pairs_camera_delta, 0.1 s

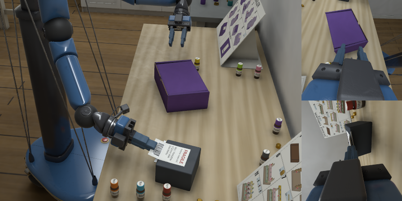R 3 139 1118, 91 40 -11, -25 73 63, 0. L 110 -245 1562, -17 93 -34, -97 -9 24, 40. Base. Camera 851, 2 -81 -58

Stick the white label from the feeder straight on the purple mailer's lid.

R: position x=-14 y=-23 z=-11 rotation rx=+0.3 ry=-0.2 rz=+0.4 grip=-1 | L: position x=+6 y=+0 z=-27 rotation rx=+7.4 ry=-19.5 rz=-3.5 | base forward=+0 left=+0 turn_left=-0.1
